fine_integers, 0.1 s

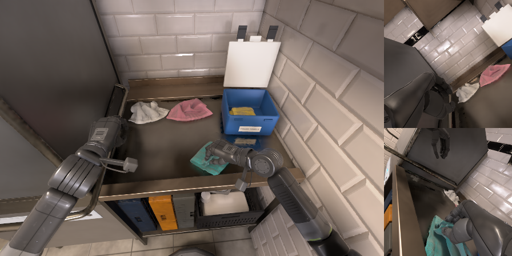R 424 -111 930, 29 31 -91, 62 66 42, 3, tips 15 36 124, 21 54 127, 2 54 126, -12 46 121, -27 49 109. L 462 178 1072, 62 -5 -79, -78 7 -62, 18, tips 15 -30 124, 21 -63 125, 4 -64 125, -12 -64 122, -28 -66 109. Base. Head -6 46. Camera 71 -8 1476, 69 -7 -72, -10 -100 0
42417,-11085,93019,10823,27115,5997,293,1517,3642,12431,2065,5445,12666,179,5424,12627,-1168,4554,12091,-2741,4888,10941,46188,17832,107239,-17662,19258,-6656,1794,1524,-3042,12417,2083,-6323,12496,425,-6350,12506,-1237,-6396,12172,-2791,-6560,10942,0,0,0,-985,7983

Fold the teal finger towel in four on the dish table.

42273,-11969,93778,11203,27019,5830,0,1978,7308,10546,1916,2939,11467,456,4113,11939,-1117,4290,11955,-2743,4933,10936,46180,17834,107238,-17677,19265,-6659,1778,1513,-3015,12381,2085,-6317,12497,428,-6333,12498,-1258,-6431,12192,-2783,-6567,10940,4,-25,-1,-970,7986
